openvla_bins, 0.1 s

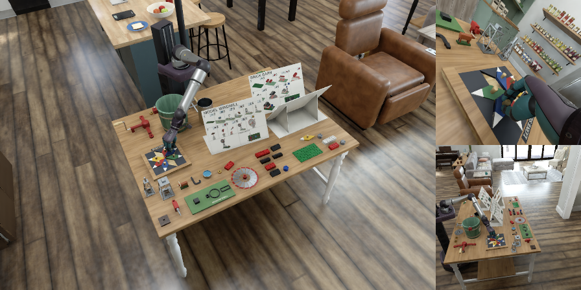R -308 29 2070, -7 81 58, -54 46 -71, 6, tips 15 35 125, 24 56 126, 6 56 126, -9 41 64, -22 39 57. Base. Camera 1556, -5 -69 -72

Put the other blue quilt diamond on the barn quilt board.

127 130 129 137 133 122 0 128 128 128 128 128 128 128 128 128 128 128 128 128 128 128 128 128 128
